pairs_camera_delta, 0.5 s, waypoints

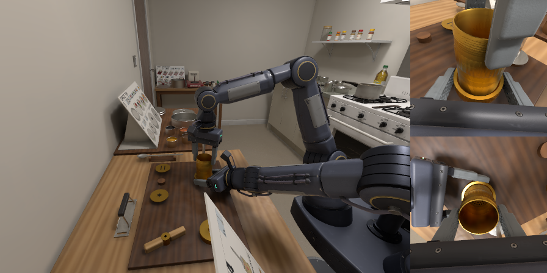R -2 82 703, -2 90 43, -93 -18 33, 60. L -2 154 736, -69 11 72, 66 -31 68, 73. Base. Camera 1323, 2 -90 -43

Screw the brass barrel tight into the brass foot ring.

R: position x=+0 y=-1 z=+0 rotation rx=-0.6 ry=+27.3 rz=+12.4 grip=-6 | L: position x=+0 y=+0 z=-1 rotation rx=-0.7 ry=-0.9 rz=-0.3 grip=-10 | base forward=+0 left=+0 turn_left=+0.0
